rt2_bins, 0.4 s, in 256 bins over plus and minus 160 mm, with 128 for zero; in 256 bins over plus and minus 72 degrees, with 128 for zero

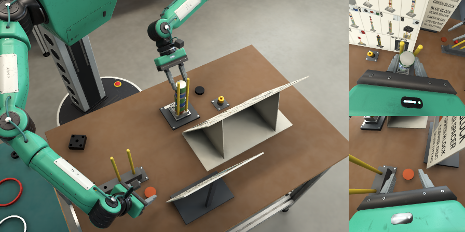R 742 -328 58, -1 71 -71, 100 1 0, 64. L 595 28 190, 67 -23 -70, -33 -94 0, 41. Camera 1061 -548 1080, -36 42 -83, 76 65 0

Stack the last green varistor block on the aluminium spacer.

0 128 128 128 128 128 128 106 128 128 125 128 128 128 126
